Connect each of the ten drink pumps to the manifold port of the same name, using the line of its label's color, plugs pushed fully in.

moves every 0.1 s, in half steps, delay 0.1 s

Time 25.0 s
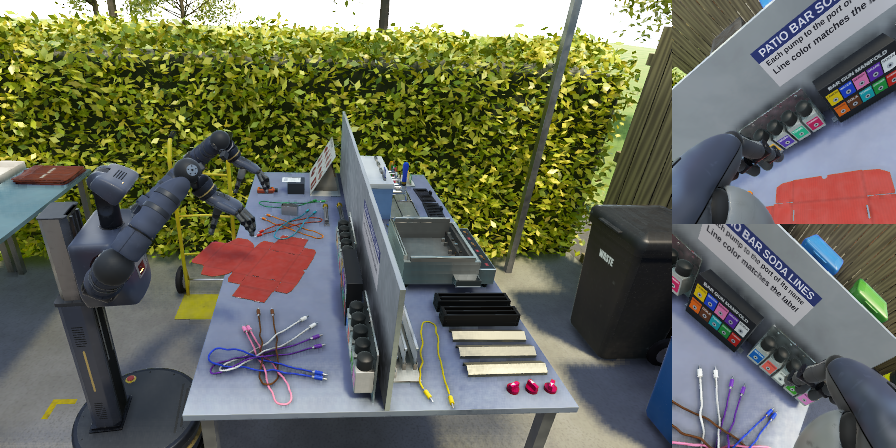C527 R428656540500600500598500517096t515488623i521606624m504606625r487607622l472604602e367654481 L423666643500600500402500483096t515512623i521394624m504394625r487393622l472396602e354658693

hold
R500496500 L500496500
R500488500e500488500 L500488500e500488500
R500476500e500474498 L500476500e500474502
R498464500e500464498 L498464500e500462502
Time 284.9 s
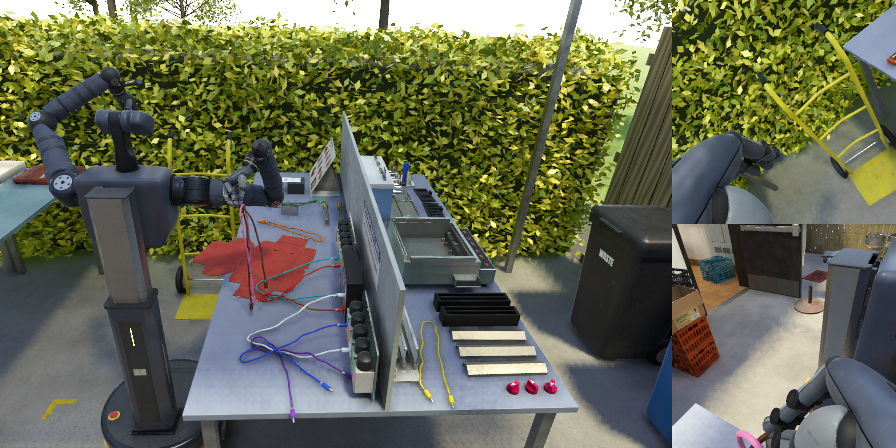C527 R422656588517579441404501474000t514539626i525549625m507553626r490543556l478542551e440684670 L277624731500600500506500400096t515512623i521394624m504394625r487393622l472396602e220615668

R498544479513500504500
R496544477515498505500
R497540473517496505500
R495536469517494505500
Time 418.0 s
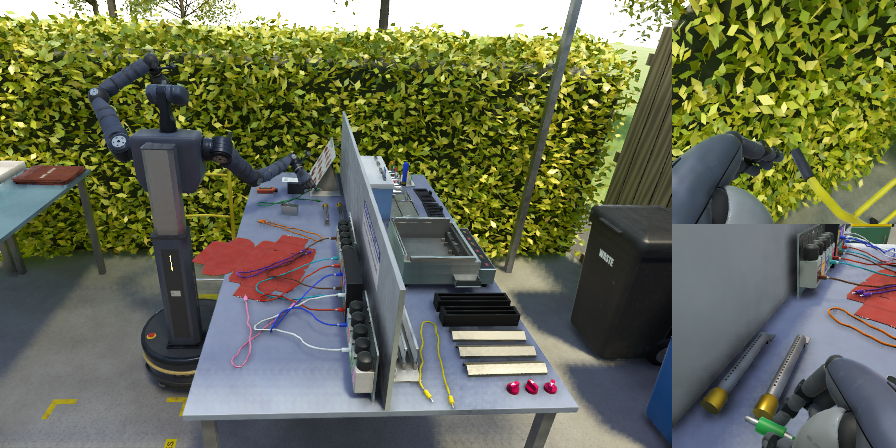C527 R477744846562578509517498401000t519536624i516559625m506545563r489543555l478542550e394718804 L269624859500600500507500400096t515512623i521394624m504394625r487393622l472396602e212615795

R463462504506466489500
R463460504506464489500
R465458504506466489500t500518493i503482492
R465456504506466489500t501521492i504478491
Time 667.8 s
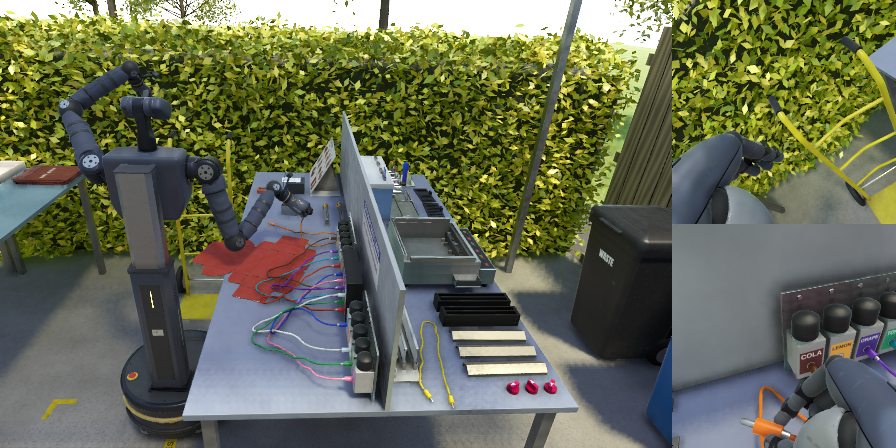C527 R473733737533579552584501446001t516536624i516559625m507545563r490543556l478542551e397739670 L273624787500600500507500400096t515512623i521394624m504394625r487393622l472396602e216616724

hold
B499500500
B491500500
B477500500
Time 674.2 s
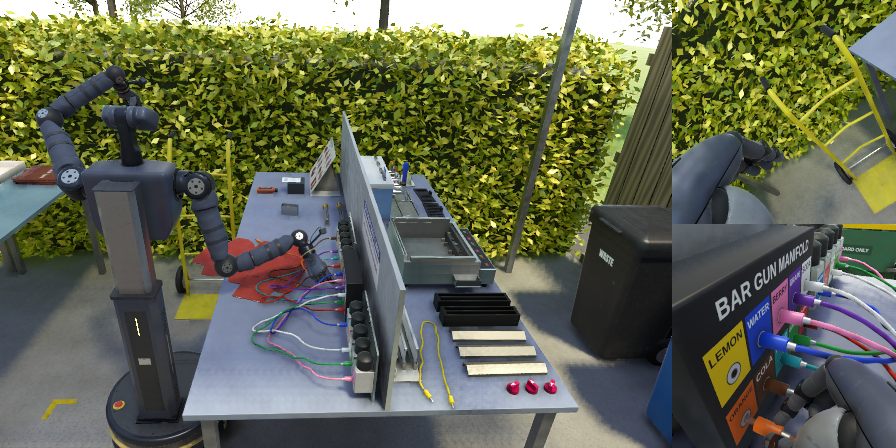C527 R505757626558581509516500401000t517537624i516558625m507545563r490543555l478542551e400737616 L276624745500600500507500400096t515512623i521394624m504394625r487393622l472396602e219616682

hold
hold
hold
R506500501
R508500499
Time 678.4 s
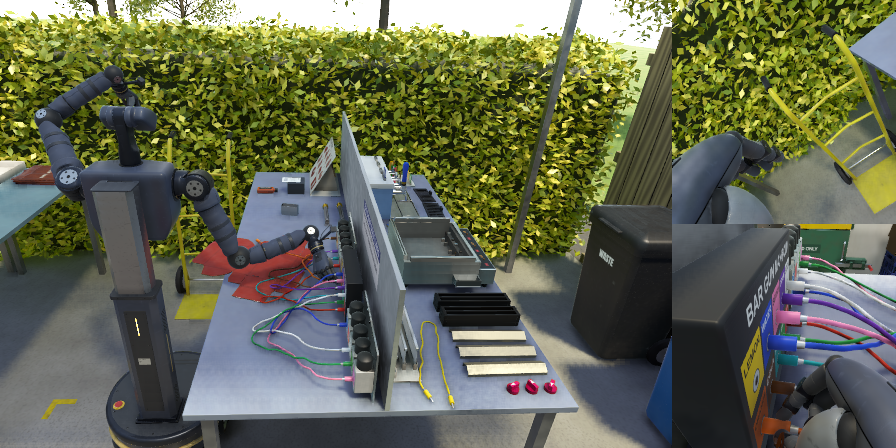C527 R510756628559581494490499400000t510543621i515564626m506545563r490543556l478541551e411735629 L275624745501600500507500400096t515512623i521394624m504394625r487393622l472396602e219616682

R523508510502496498500
hold
hold
R508508501500484498500t508523488e485504471
R493508493500472498500t508523489i507466484
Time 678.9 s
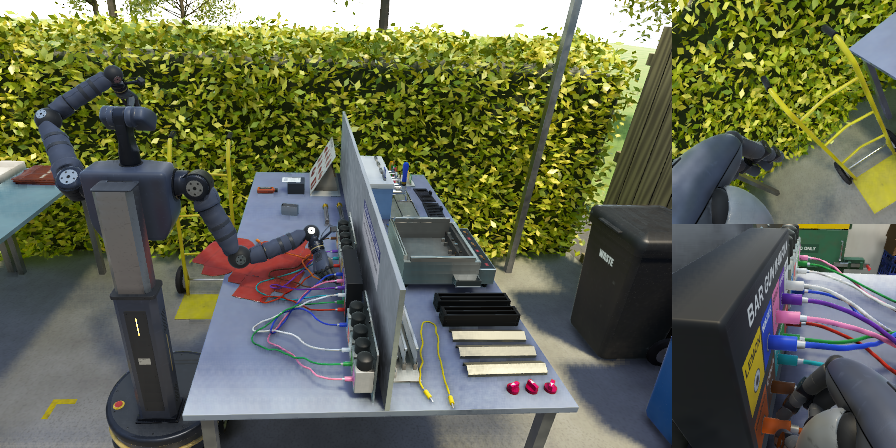C527 R510756628558581493489500401000t510543621i515564626m506545563r490543556l478541551e412735629 L274624745501600500507500400096t515512623i521394624m504394625r487393622l472396602e219616682

R495508493502480498500
R498508498502492500500i506469486
R506508503
R511508506500502500500t504526487i506470487
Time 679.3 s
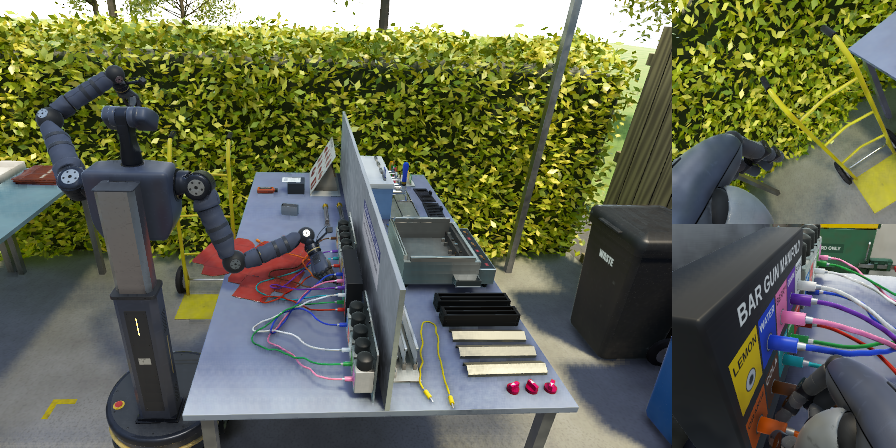C527 R509756627560580501502500400000t514541623i515562625m506545563r490543556l478541551e407736623 L276624745500600500507500400096t515512623i521394624m504394625r487393622l472396602e219616682

R511508506t504525487
Rt504525487
hold
hold
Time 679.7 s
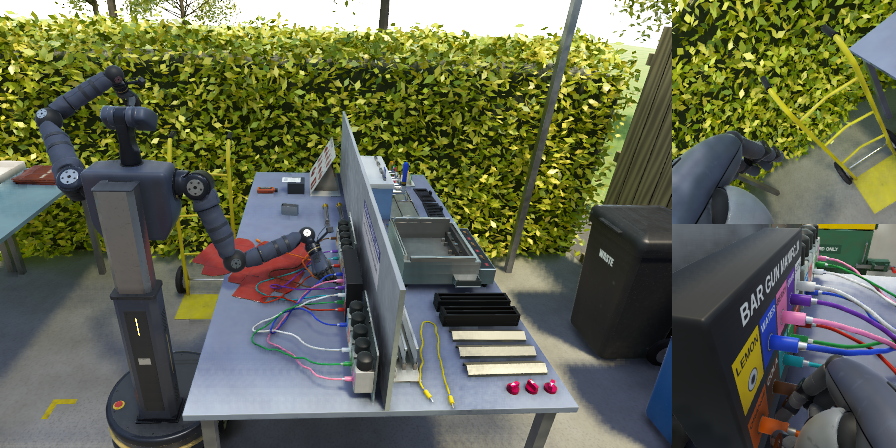C527 R509756627560580500501500400000t513541622i515563626m506545563r490543556l478541551e408736624 L275624745500600500507500400096t515512623i521394624m504394625r487393622l472396602e219616682

R505506497500496500500t503519492i504476491
R499506492500494500500t501506498i501492498
R499506492t500499500i500501500
Rt500499499i500503500
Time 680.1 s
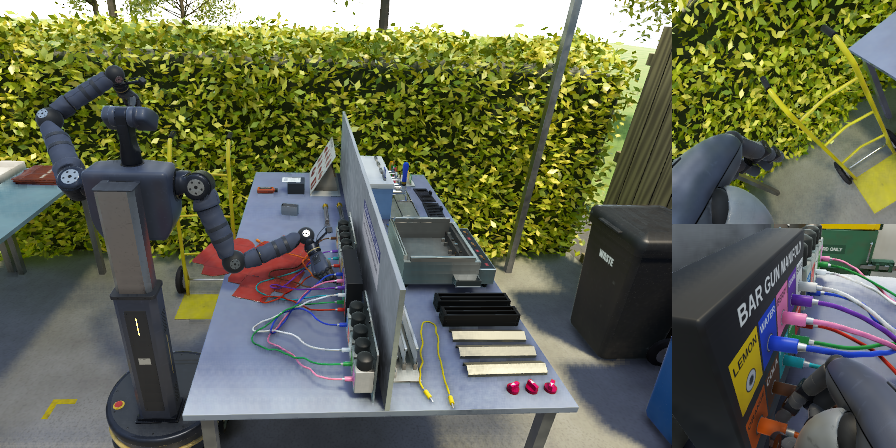C527 R509756627560580501503500400000t513540623i515562625m506545563r490543556l478541551e407736623 L276624745500600500507500400096t515512623i521394624m504394625r487393622l472396602e219616682

R501504494t499499499i499504500
Rt499499499i499505500
R498500498i500502500
R486484502502496502500i500499500
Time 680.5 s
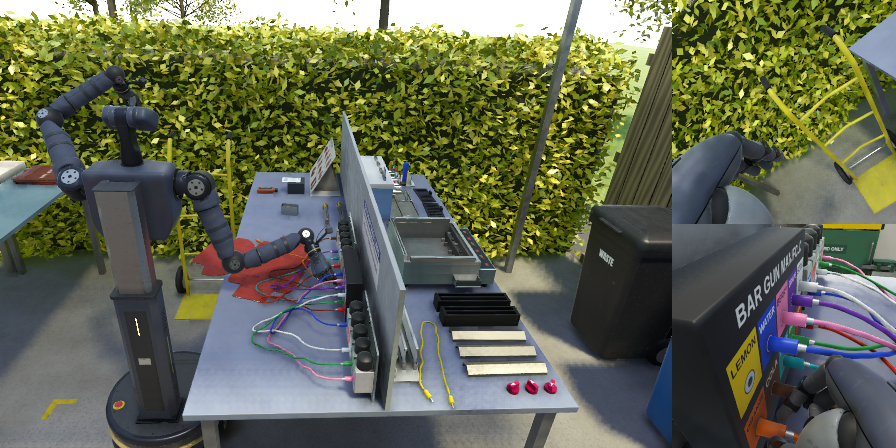C527 R509756626560580502503500400005t513535623i515567626m506545563r490543556l478541551e406736622 L276624745500600500507500400096t515512623i521394624m504394625r487393622l472396602e219616682

R470466509501490504500
R461452528500486502500t500498500m500500501r500500501l500500501
R457448547500484500500t501495502m500500502r500499502e485504495
R457450561500480500500t502494502m500499507r500498506l501498505e487502496
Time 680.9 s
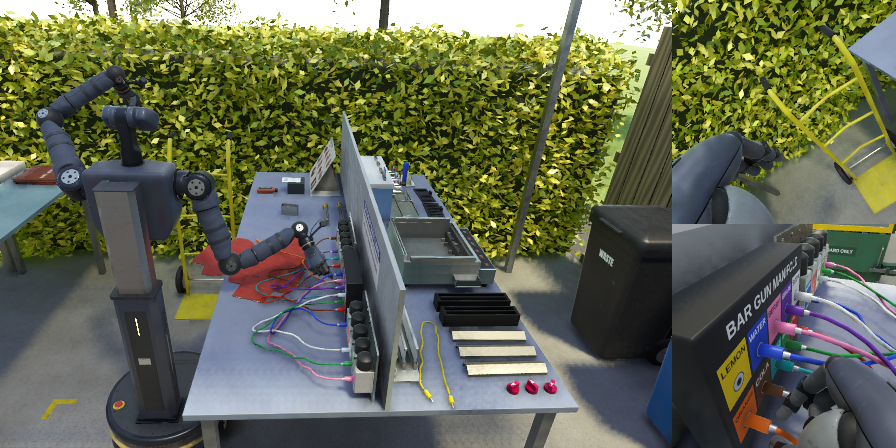C527 R503750629558581506510500400004t512536622i515566626m506545563r490543556l478541552e403737620 L276624745500600500507500400096t515512623i521394624m504394625r487393622l472396602e219616682

R460456568500472500500m500499505r500499504l500499504e489502496
R465468573500466500500t501497501e489504496
R468478578500464500500m500499504r500500502l500500502e492502499
R471486584500464500500t501499500e494502501
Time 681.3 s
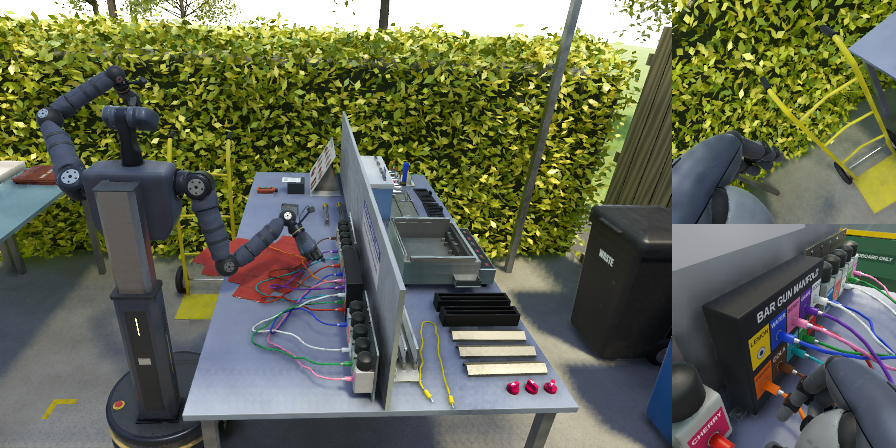C527 R493740647555581519533500405010t514530624i515566626m507543569r490541561l478540556e400738619 L276624745500600500507500400096t515512623i521394624m504394625r487393622l472396602e219616682

R473492587500464500500r500500502e497500504
R473496587500464500500m500500502r500500502l501500502e499500506
R475494587502464500500m500501502r500500502e503500509
R475494587502464500500r500500502e507500509
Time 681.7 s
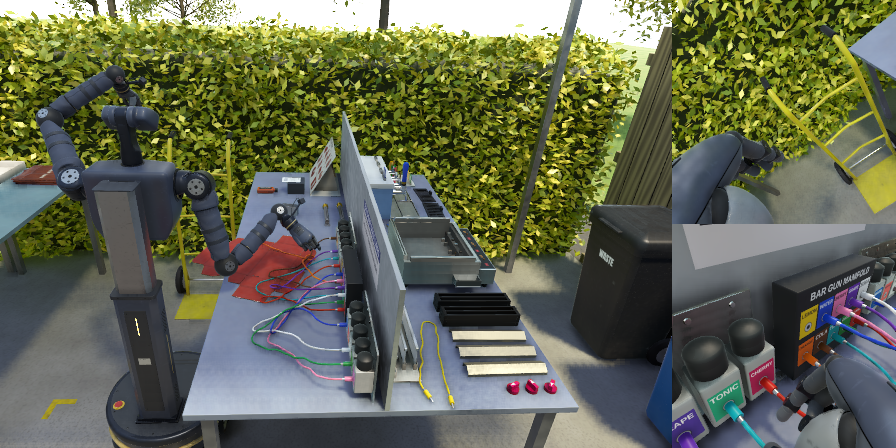C527 R486738666548581533557500418009t515529624i515565626m507542572r490541564l478540558e399738620 L276624745500600500507500400096t515512623i521394624m504394625r487393622l472396602e219616682

R473494587500464500500l500499501e510498510
R475494587500464500500r500499501e514498513
R475494587500464500500e516498515
R475496587502464500500e517496517
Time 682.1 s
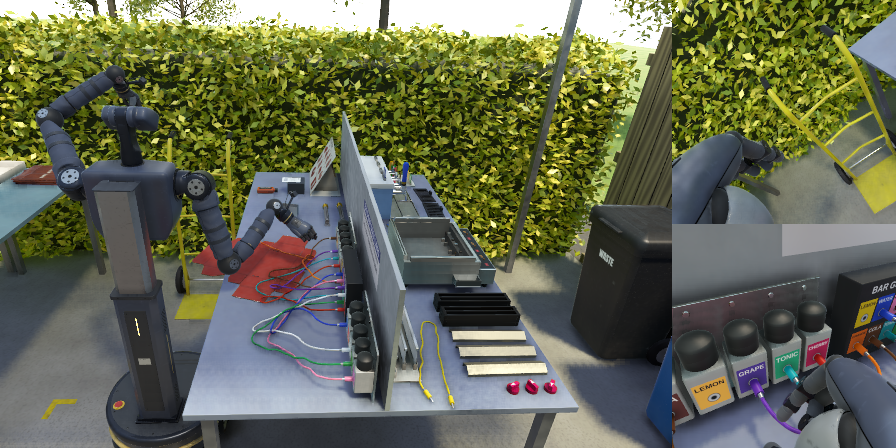C527 R480737686537581545577500437010t515529624i515565626m507543574r490540566l478539560e401738623 L276624745500600500507500400096t515512623i521394624m504394625r487393622l472396602e219616682

R473496585502464500500e519496518
R468500569500464500500e513496504
R462504552500464500500e506496491
R457508537502464500500e498496477
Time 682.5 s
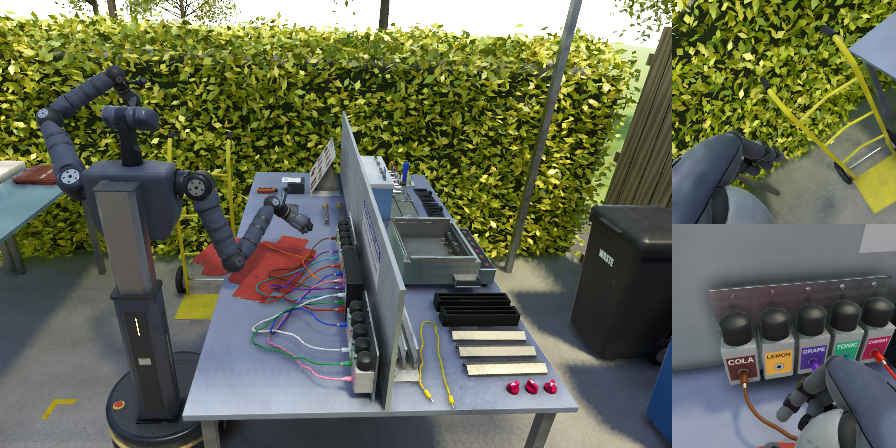C527 R474737703525581552590500457010t515529624i515565626m507543574r490540566l478539560e405737626 L276624745500600500507500400096t515512623i521394624m504394625r487393622l472396602e219616682

R452512528502462500500e495496469
R447514527500462500500e494494466
R442516530500464500500e497494471
R437518536500464500500e498494477
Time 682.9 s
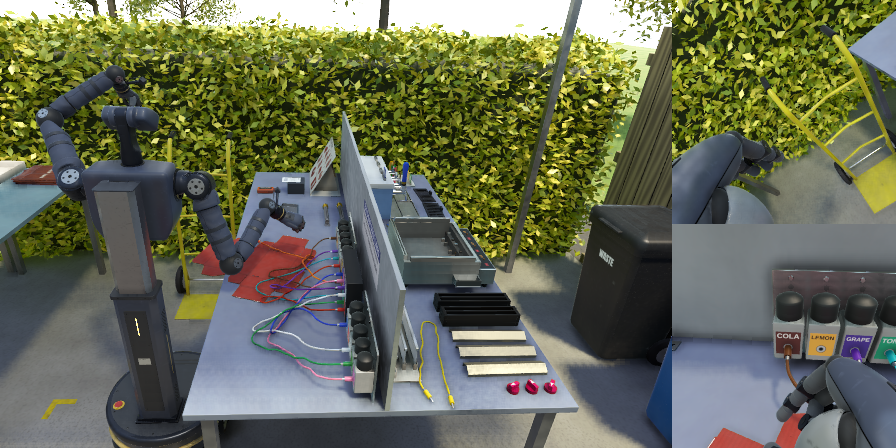C527 R461739711507582557599500488010t515529624i515565626m507543574r490540566l478539560e404737620 L276624745500600500507500400096t515512623i521394624m504394625r487393622l472396602e219616682

R432518539500464500500e499496482
R437516536502464500500
R446514529502462502500
R451514526500462502500
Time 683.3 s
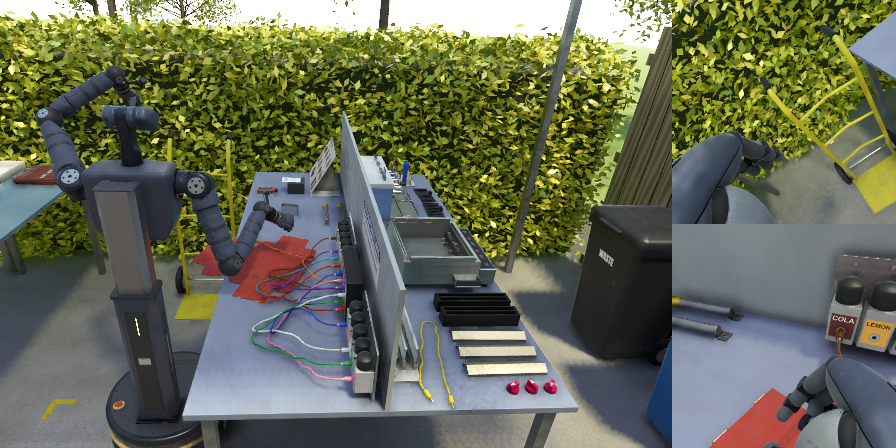C527 R446743719491581558599500516010t515529624i515565626m507543574r490540566l478539560e404735615 L276624745500600500507500400096t515512623i521394624m504394625r487393622l472396602e219616682

R453514526500464500500
R451522516500466500500
R447530503500466500500
R446534493500468500500
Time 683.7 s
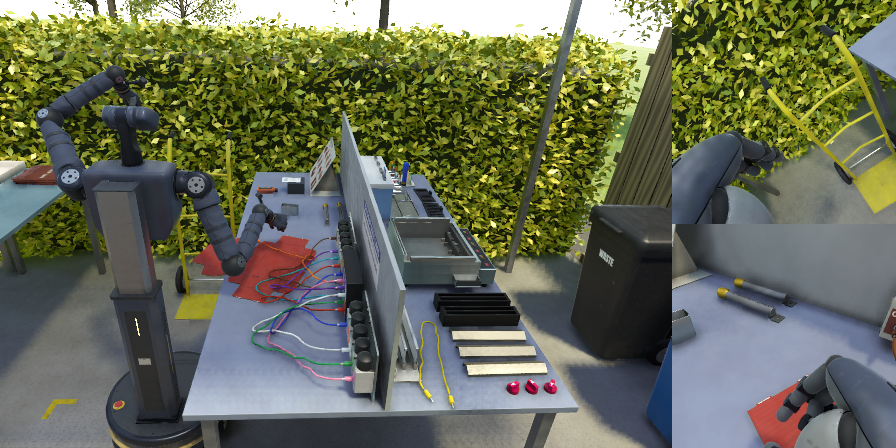C527 R434748723475582552591500542010t515529624i515565626m507543574r490540566l478539560e408733612 L276624745500600500507500400096t515512623i521394624m504394625r487393622l472396602e219616682

R445536488502470500500e511478461
R447536487502474500500
R447536487502476502500
R451534489503478505500
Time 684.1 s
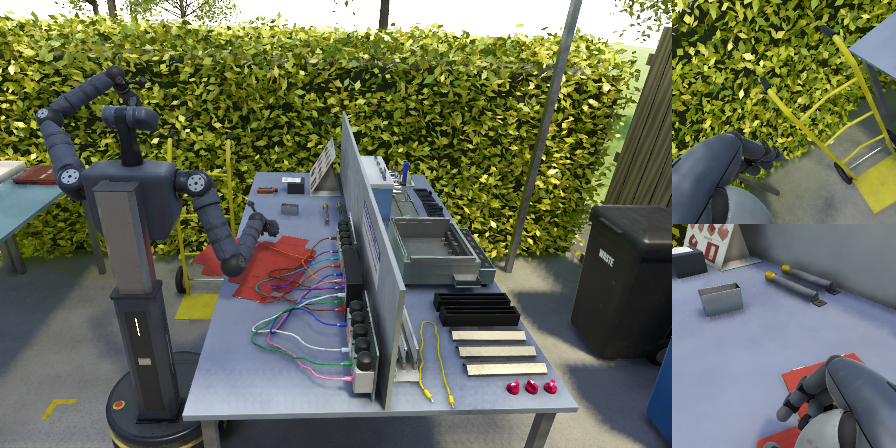C527 R423755721466581547581500559010t515529624i515565626m507543574r490540566l478539560e410729604 L276624745500600500507500400096t515512623i521394624m504394625r487393622l472396602e219616682

R459530491505482505500
R477518492504490503500
hold
R500500500
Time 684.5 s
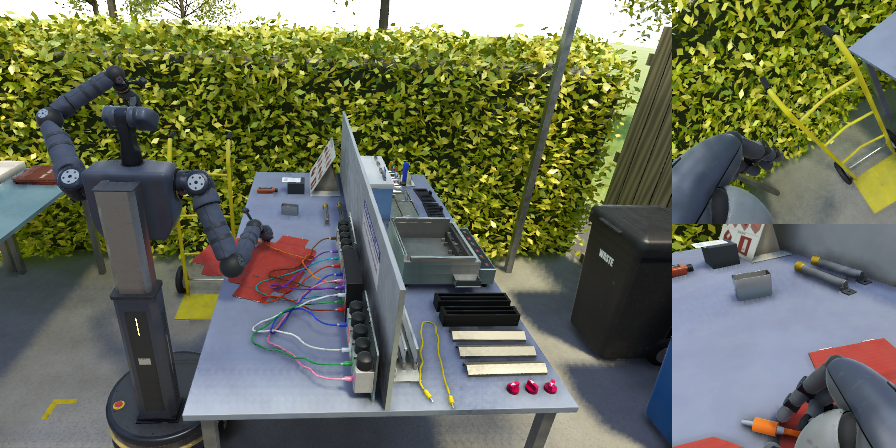C527 R414761718458579544572500569010t515529624i515565626m507543574r490540566l478539560e410726600 L276624745500600500507500400096t515512623i521394624m504394625r487393622l472396602e219616682

hold
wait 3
R502498502
hold
R500500500
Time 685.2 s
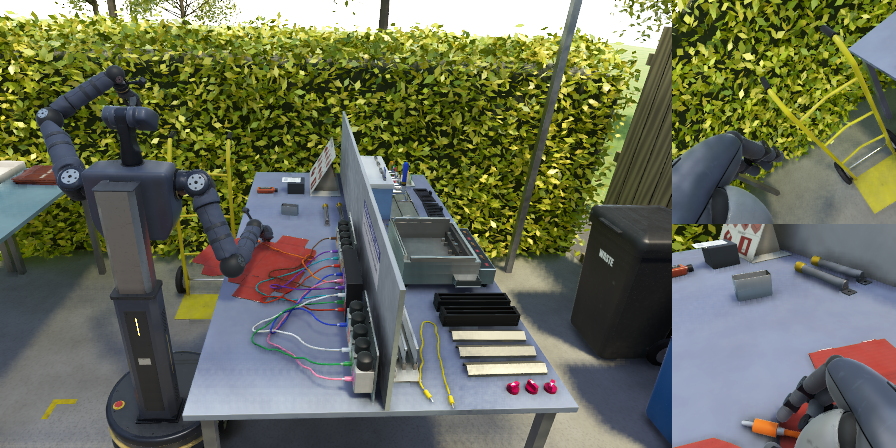C527 R414761719458579544572500569010t515529624i515565626m507543574r490540566l478539560e410726600 L276624745500600500507500400096t515512623i521394624m504394625r487393622l472396602e219616682

hold
hold
R501508516502494498500
R503518529503488496500
R502524523
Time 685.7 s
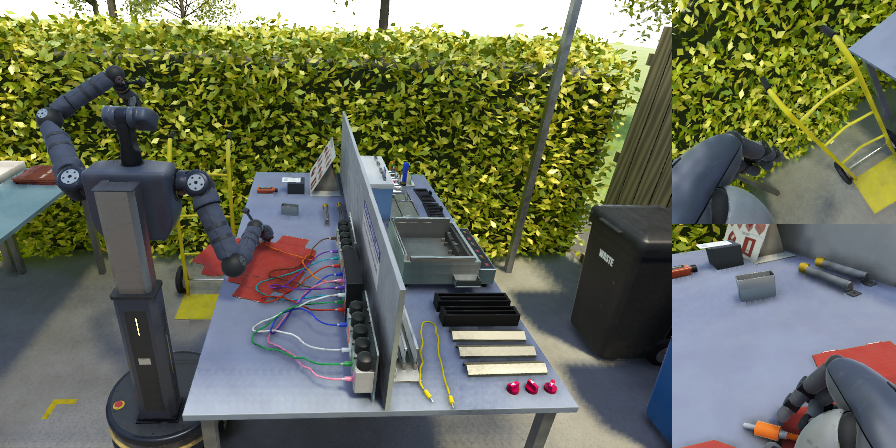C527 R414762721457579544570499571010t515529624i515565626m507543574r490540566l478539560e412726601 L276624745500600500507500400096t515512623i521394624m504394625r487393622l472396602e219616682

R500524510
R500524502502498500500
R498520498
R500512498
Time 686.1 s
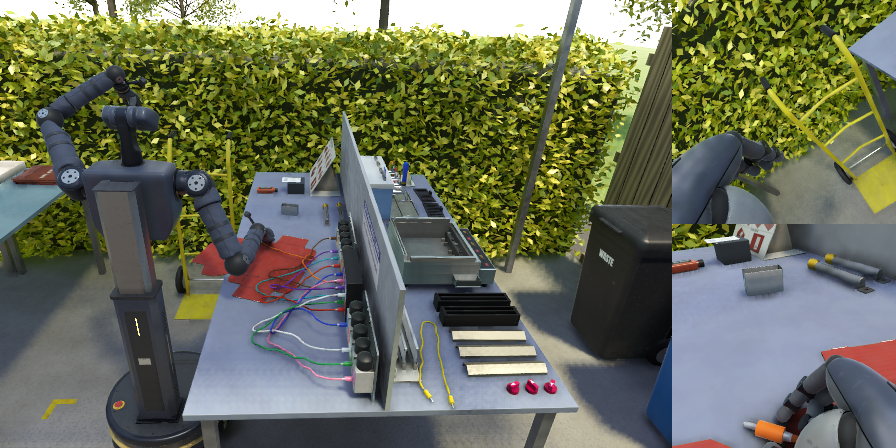C527 R414768723456579543568498573010t515529624i515565626m507543574r490540566l478539560e414727604 L276624745500600500507500400096t515512623i521394624m504394625r487393622l472396602e219616682

hold
Rt498499501
hold
Rt498502501i500495500
Rt499505500i501494500
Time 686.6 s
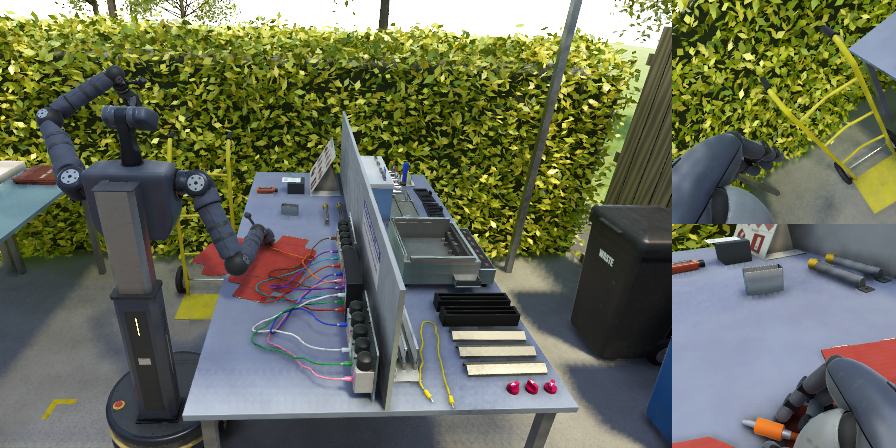C527 R414768723456579543568498573009t516530625i515565626m507543574r490540566l478539560e414726604 L276624745500600500507500400096t515512623i521394624m504394625r487393622l472396602e219616682

Rt499506500i501494500
Rt498507500i501494500
Rt498504500i501494500
Rt499513495i502487495m500500499r500500499l501500499
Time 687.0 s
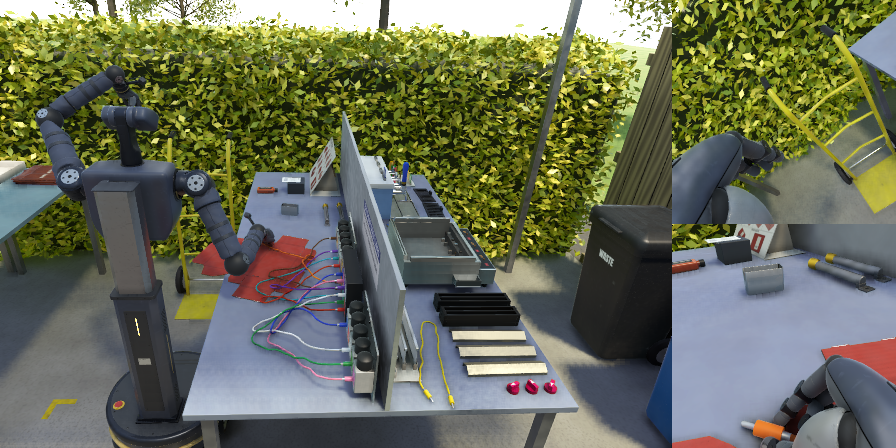C527 R414768723456579543568498573003t517533626i516559626m507543574r490540566l478539560e414726604 L276624745500600500507500400096t515512623i521394624m504394625r487393622l472396602e219616682

Rt500525489i504476488m500500497r500500497l501500497
Rt502536482i507468481
Rt502535483m500500497r500500497
Ri505469483m500500497r500500497l501501497
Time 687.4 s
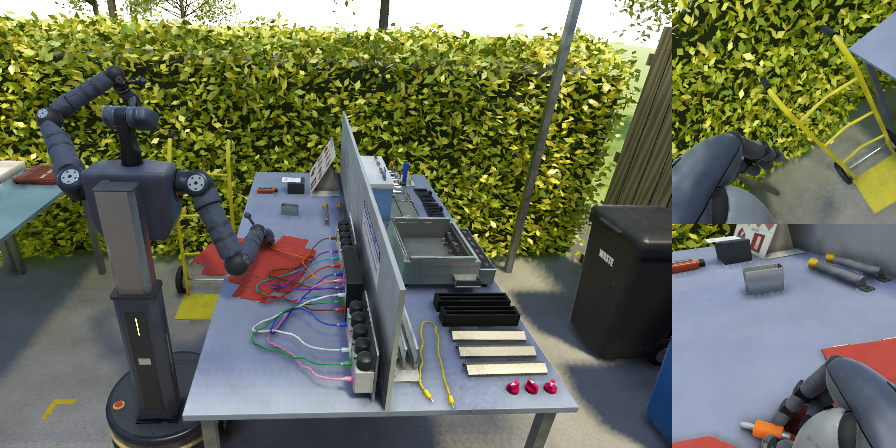C527 R414768723456579543568498573000t518535624i517557625m507543571r490540563l479539557e414727604 L276624745500600500507500400096t515512623i521394624m504394625r487393622l472396602e219616682

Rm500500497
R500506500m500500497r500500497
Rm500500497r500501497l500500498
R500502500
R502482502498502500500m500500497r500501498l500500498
